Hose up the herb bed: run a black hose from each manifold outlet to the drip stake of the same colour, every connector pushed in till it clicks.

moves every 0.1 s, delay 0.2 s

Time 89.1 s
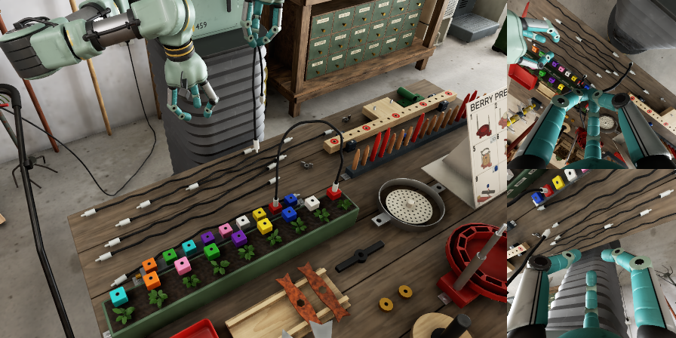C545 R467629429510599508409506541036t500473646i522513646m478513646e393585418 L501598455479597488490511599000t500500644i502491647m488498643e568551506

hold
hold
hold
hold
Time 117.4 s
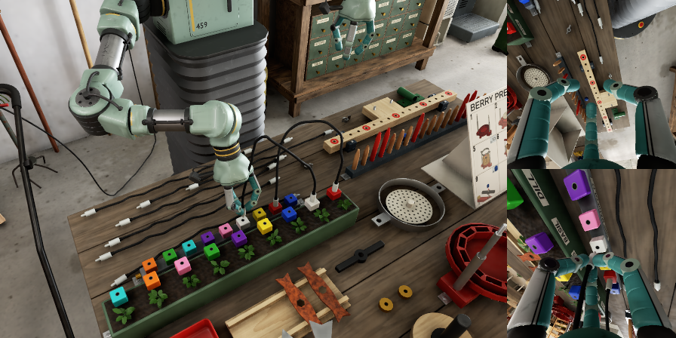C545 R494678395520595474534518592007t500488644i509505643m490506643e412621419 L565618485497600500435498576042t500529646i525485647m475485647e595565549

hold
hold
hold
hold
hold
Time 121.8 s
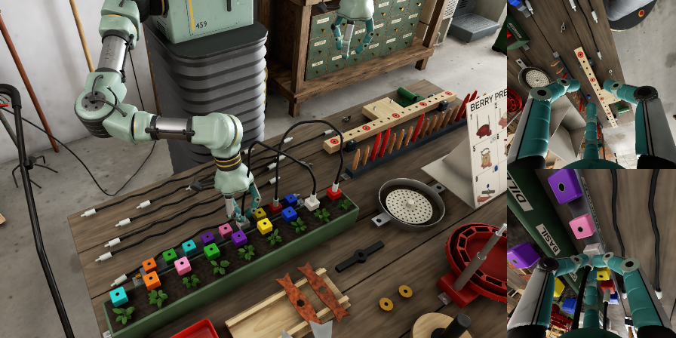C545 R494685396518596478534515593007t500487643i509504642m490506642e414625420 L565619487500600500440500580042t500529646i525485647m475485647e596565550

R499498500
R499497501
hold
hold
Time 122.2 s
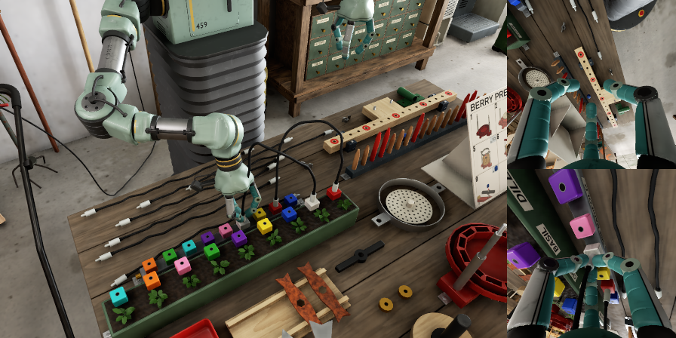C545 R494685395518596479534514593007t500487643i509505642m490506642e414624420 L565619487500600500440500580042t500529646i525485647m475485647e596565550

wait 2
Rt500518490i479488484m522487484
Rt500506497i492496496m508495496
Rt500499500i501500500m499500500
Rt500498500i502501500m499501500
R500499500t500497500i503502500m498501500
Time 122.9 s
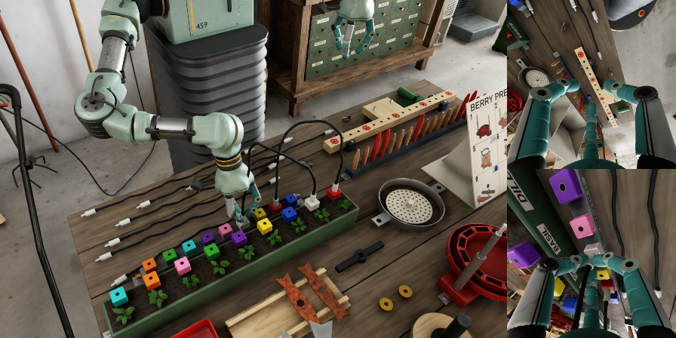C545 R494685396518596479534514593010t500485644i510505643m489507644e414624420 L565619487500600500440500580042t500529646i525485647m475485647e596565550

Rm498501500
hold
R499499501t500499500i503502500m498501500
Rt500496501i505503502m496503502
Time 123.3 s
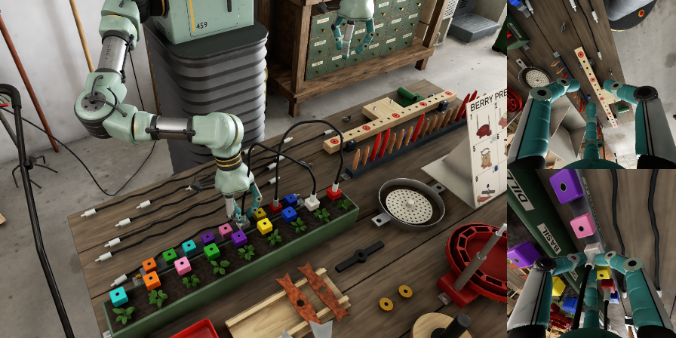C545 R494685395518596478534515593015t500483644i512507643m487508644e414624420 L565619487500600500440500580042t500529646i525485647m475485647e596565550

Rt500495502i506504503m495503502
Rt500495502i506503503m495503502
Ri504503501
Ri502502501m497501501
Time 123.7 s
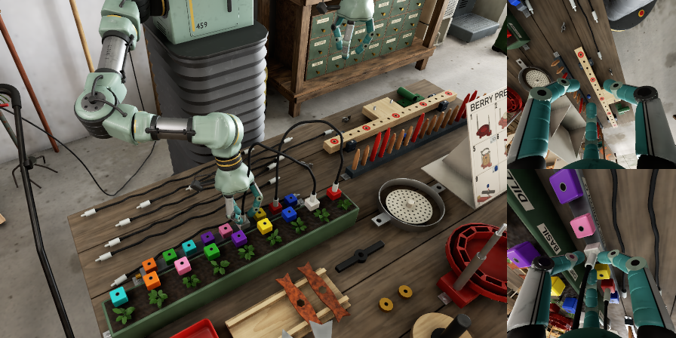C545 R494685395518596478534515593027t500478646i518510646m482511645e414624420 L565619487500600500440500580042t500529646i525485647m475485647e596565550

hold
Rt500499500
Ri501500500
hold
R499496501 L496500497t500492500i495503500m504503500
R498491502 L492503491t500490500
R496483504t500498500i502501500m498502500 L484508481500501500500t500496500i495503500m505503500
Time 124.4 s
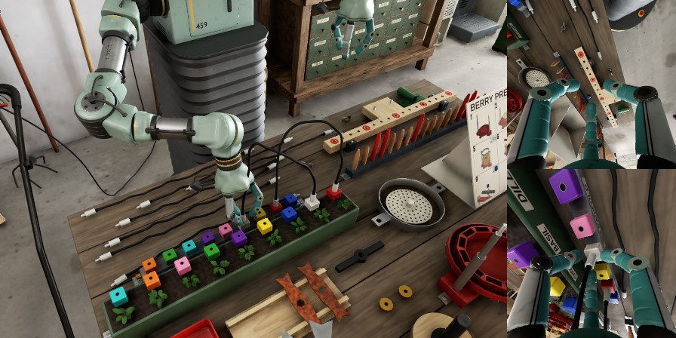C545 R494685395518596478534515593032t500476646i521512646m479512646e414624420 L565619487500600500440500580041t500529646i525485647m476485647e596565550

R492475509 L475514470500502500500t500496500i495503500m505503500
R486468516 L468518461t500499500i498501499m501501499
R479466524 L464521456500502500500t500492497i491506495m509505495
R472464531 L462521455499502500500t500499500i498501500m502501500
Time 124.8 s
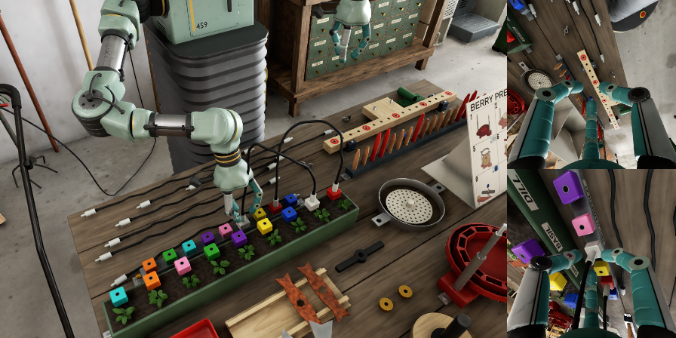C545 R493681396518596478534515593035t500474646i522513646m478513646e413622419 L562621482500600500441500580028t500521646i519489647m480489647e595565544

R469462537 L462521455499502500500t500494498i492505497m508505497
R466460540 L462521455499503500500t500489495i485508492m515508492
R465458542 L463521455t500502502i503498502m498499502
R463457538500498501500 L463522455499503500500t500507503
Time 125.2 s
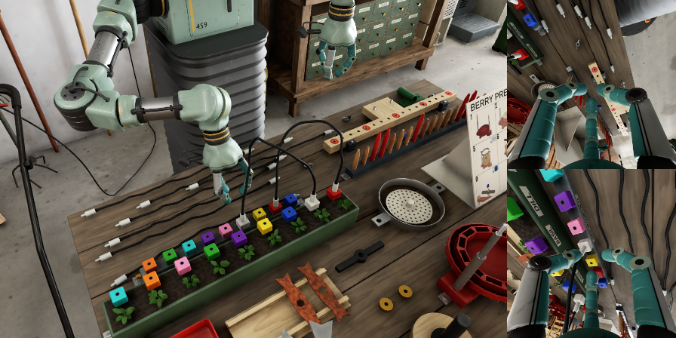C545 R486671404518596478534515593037t500474646i523513647m477514646e405616418 L551628468500600500442500582016t500517645i514492645m486492645e590567527

R460455532501496501500 L463522455
R457454520501491502500 L463522455499502500500
R453453508501486502500 L463521455500502500500
R450453498501482502500 L463521455500502500500m499499500
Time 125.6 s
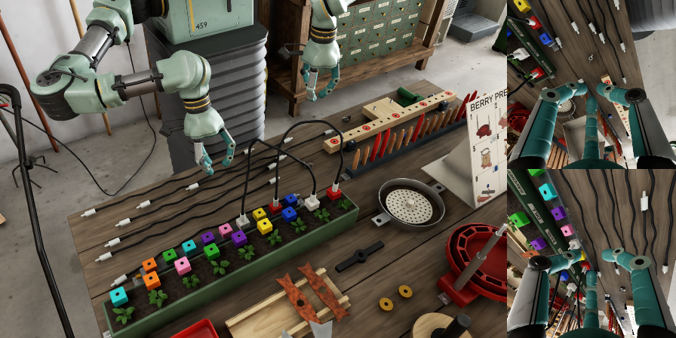C545 R473656417518596478532515594037t500474646i523513647m477514646e392607419 L538636452500600500445500583020t500519646i516491647m485491647e579572506

R448452493501480502500 L463521455499503500500
R448452491501479502500 L463521455
R448452491501479503500 L464521456499502500500
R454456493500481503500 L468519460499502500500
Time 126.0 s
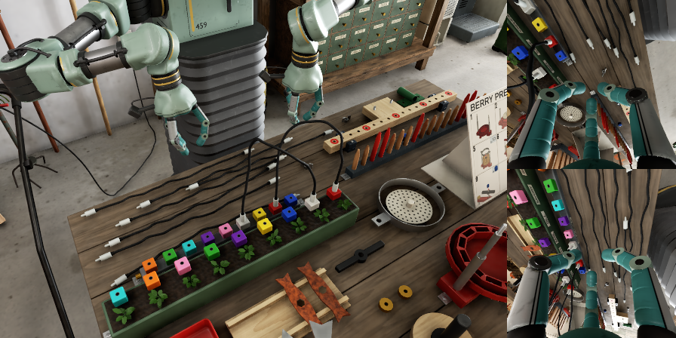C545 R458642417520597483514515598037t500474646i523513647m477514646e375597425 L526643437500600501447500585022t500519647i517490647m484490647e566577492

R462464494500484502500 L474516467
R474474497500489501500 L482511477
R485485498 L490505488499501500500
R494492500500497501500 L496501496
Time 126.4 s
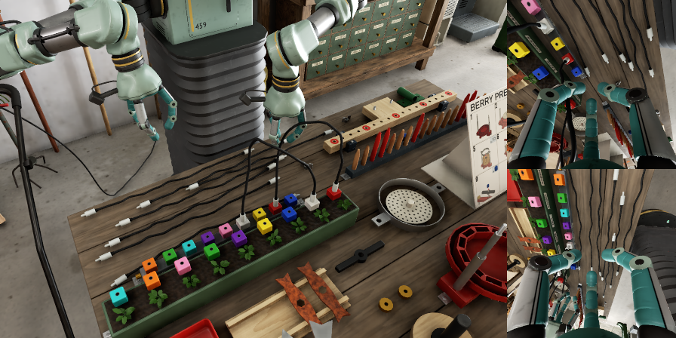C545 R443629414520597487494515599037t500474646i523513647m477514646e364591432 L516649424500600500448500586022t500519647i517490647m483490647e553581483

hold
hold
hold
hold
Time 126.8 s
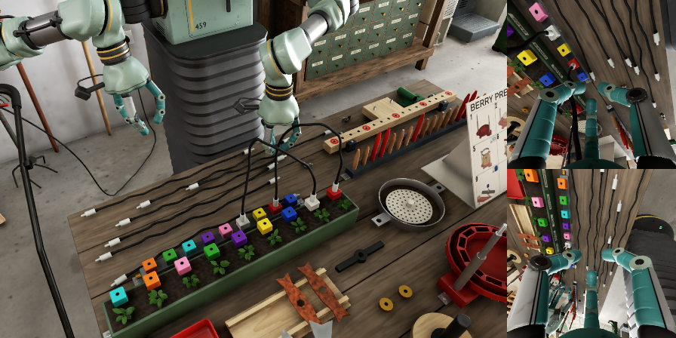C545 R441627413520597488490514598037t500474646i523513647m477514646e363590432 L515650422500600500449500586022t500519647i517490647m483490647e551582482

R500499502
hold
L502498503
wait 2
L500499502
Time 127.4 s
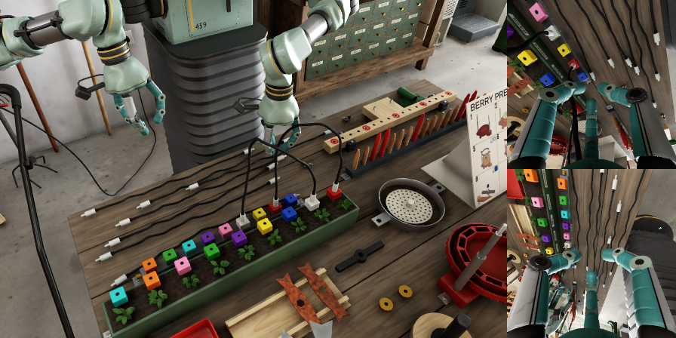C545 R441627413520597488490514598037t500474646i523513647m477514646e363590432 L515650422500600500449500586022t500519647i517490647m483490647e552582482

hold
hold
B500497500
B500489500
B500476499
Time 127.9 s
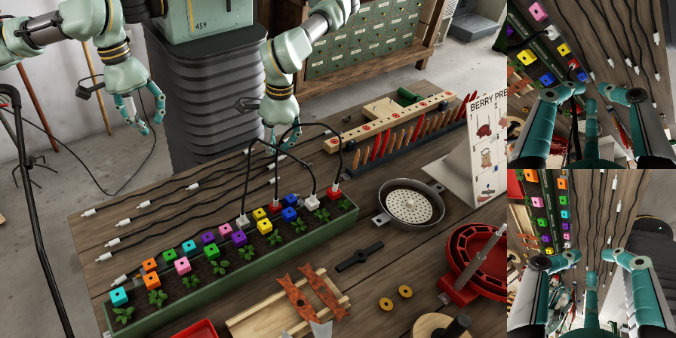C545 R441627413520597488490514598037t500474646i523513647m477514646e363590432 L515650422500600500449500586022t500519647i517490647m483490647e552582482

B500463499
B499452499
L495499498 B499446499
B499442498
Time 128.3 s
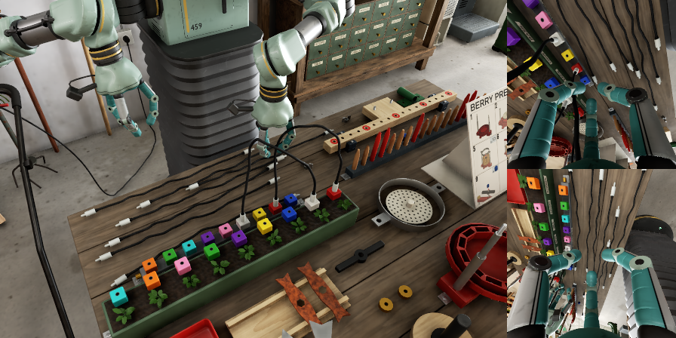C545 R433626409519597487490515598037t500474646i523513647m477514646e351590426 L507650417500600499449500586022t500519647i517490647m483490647e540582475

B500443498
B500446499
B500454499
B500463499
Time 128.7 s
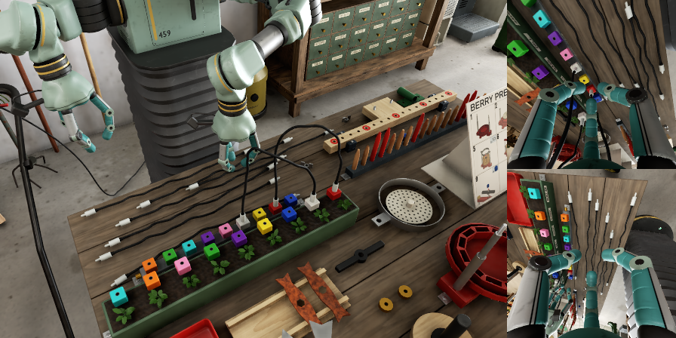C545 R413627398520597488491514599037t500474646i523513647m477514646e336590418 L487650406500600500450500586022t500519647i517490647m483490647e525582466

B500475499
B500488500
hold
hold
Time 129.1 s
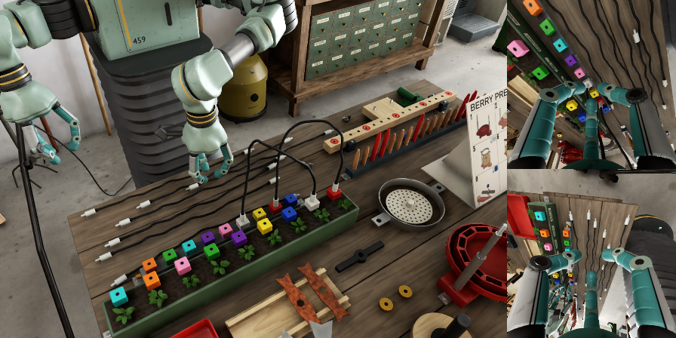C545 R399627389520597488491514599037t500474646i523513647m477514646e322590409 L473650397501600500450500587022t500519647i517490647m483490647e512582458

hold
hold
hold
hold
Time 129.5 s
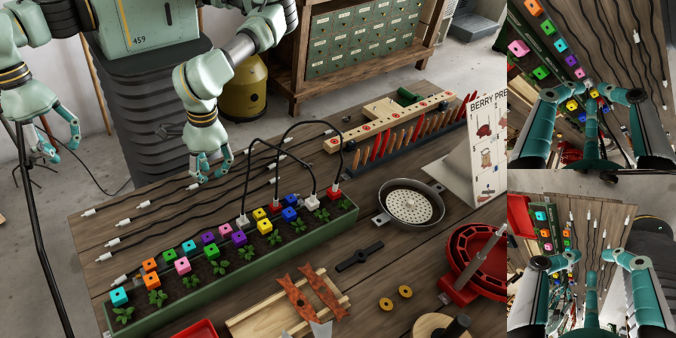C545 R401626390520597487491515598037t500474646i523513647m477514646e322590409 L475650398500600500450500586022t500519647i517490647m483490647e512582458

hold
hold
hold
hold
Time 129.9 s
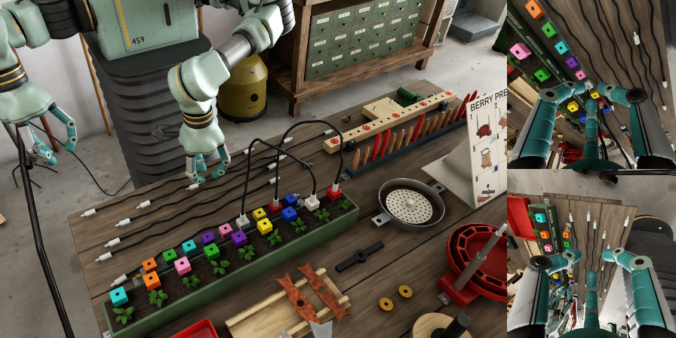C545 R399627390520597488491514599037t500474646i523513647m477514646e322590409 L474650398500600500450500587022t500519647i517490647m483490647e511582458

hold
hold
L500506502
L501514502
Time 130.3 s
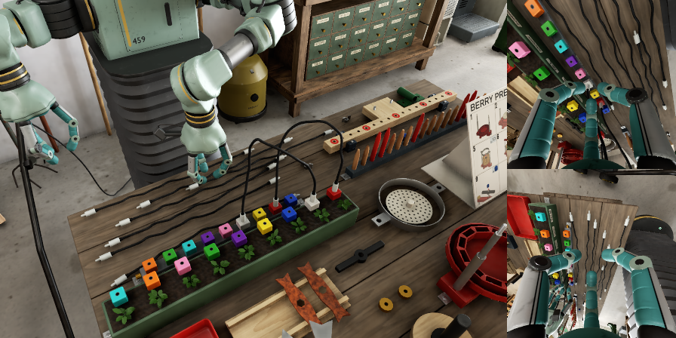C545 R400627390520597488491514599037t500474646i523513647m477514646e322590409 L474650398500600500450500586022t500519647i517490647m483490647e511582458

L502529502
L502540502
L501548502
L501551502
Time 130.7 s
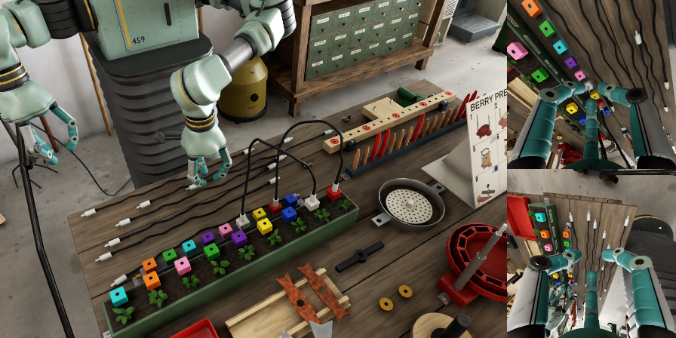C545 R400627390520597488491514599037t500474646i523513647m477514646e322590409 L474654398500600500450500586022t500519647i517490647m483490647e512584457

L501552502500499500500
L501550502
L501543502
L500533502
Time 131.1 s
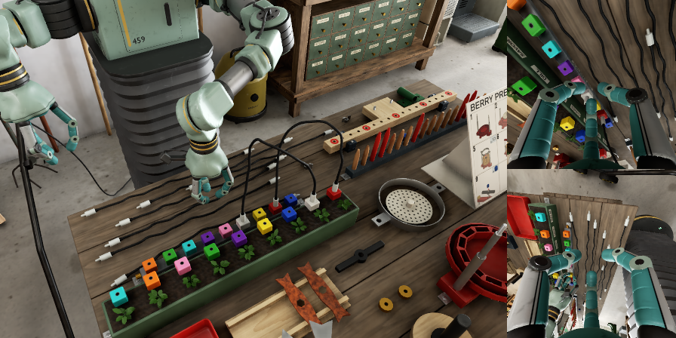C545 R400627390520597488491514599037t500474646i523513647m477514646e322590409 L475672398500600500449500586022t500519647i517490647m483490647e510597456

L500519501
hold
hold
L500500502
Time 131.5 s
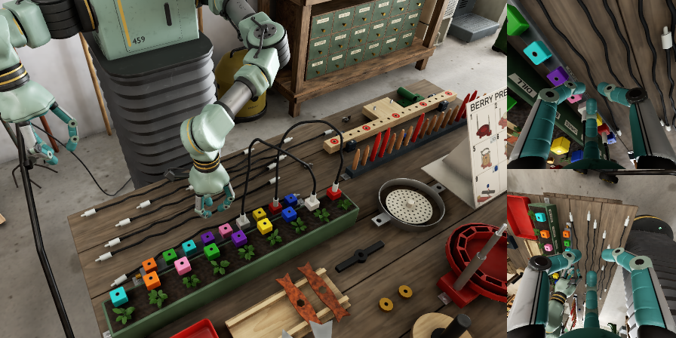C545 R400627390520597488491514599037t500474646i523513647m477514646e322590409 L474682398500600500449500586022t500519647i517490647m483490647e509603456

hold
hold
R501498502500498500500 L497504500
R501498502500495501500 L493509497
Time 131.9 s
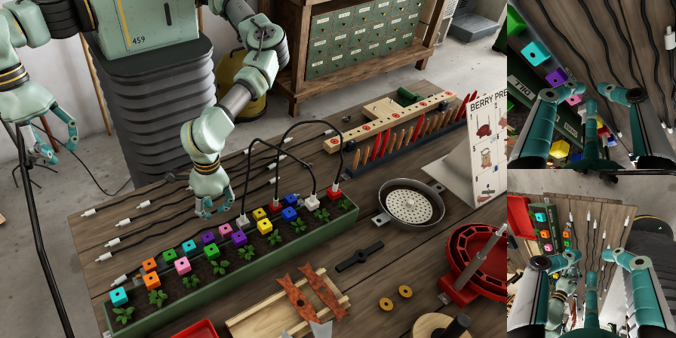C545 R400627390520597488491514599037t500474646i523513647m477514646e322590409 L474683398500600500449500586022t500519647i517490647m483490647e509603456

R501498501500491501500 L487518493
R500499501500488501500 L483524491
R500499501500486501500 L484527492499501500500
R500499501500485502500 L488526495
